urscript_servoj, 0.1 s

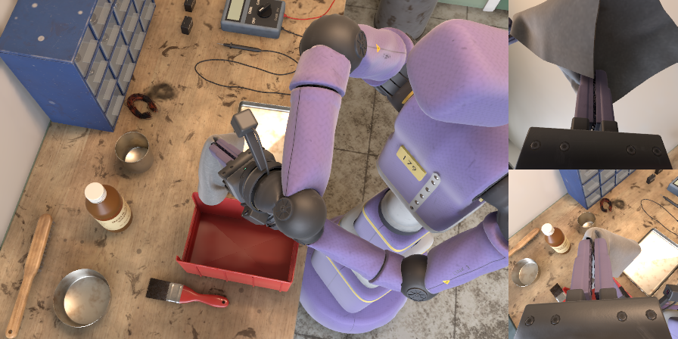R joints 143 5 -133 81 -81 116 125, 376 -170 452, 11 -89 -45, -99 -12 0, 3. L joints 32 -1 -58 86 -142 -23 -101, 368 -171 319, 47 -67 57, 27 -51 -82, 1. Torso joints 509. Camera 501 114 1110, -21 -32 -92, -83 56 -1
servoj([2.4958, 0.0787, -2.3194, 1.4084, -1.4123, 2.0330, 2.1742]) # right
rq_move(245) # right
servoj([0.5662, -0.0173, -1.0204, 1.5003, -2.4724, -0.4040, -1.7625]) # left
rq_move(253) # left
set_torso([0.509])

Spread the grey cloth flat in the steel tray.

servoj([2.4978, 0.0799, -2.3197, 1.4121, -1.4126, 2.0333, 2.1753]) # right
rq_move(234) # right
rq_move(255) # left
